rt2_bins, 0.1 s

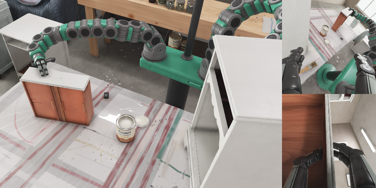R 761 -526 301, 56 83 0, 0 0 100, 11, tips 0 -15 144, 12 13 145, -12 13 145. L 360 300 425, 41 -67 -62, -61 -71 36, 126, tips 0 75 145, 12 -74 147, -12 -74 147. Camera 1420 361 1192, -64 -31 -71, -48 88 5

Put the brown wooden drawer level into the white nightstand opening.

0 126 133 134 128 128 128 255 128 128 128 128 128 128 128 128 128 128 128 128 128 128 128 0 128 128 128 128 128 128 128 128 128
